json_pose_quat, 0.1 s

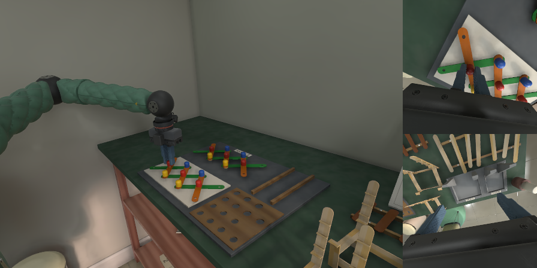R 679 -510 255, 0 0 -100, 0 -100 0, 110. L 622 303 45, 0 0 -100, 42 -91 0, 17. Base. Camera 309 -445 422, 49 80 -34, 83 -55 -9
{"right": {"position": [0.679, -0.510, 0.255], "rotation": [0.001, -1.000, 0.000, 0.001], "gripper": 0.110}, "left": {"position": [0.622, 0.303, 0.045], "rotation": [0.001, 0.976, 0.216, 0.002], "gripper": 0.017}, "base": [0.000, 0.000, 0.000]}

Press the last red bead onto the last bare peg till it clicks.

{"right": {"position": [0.679, -0.511, 0.255]}, "left": {"position": [0.622, 0.303, 0.039], "gripper": 0.000}}
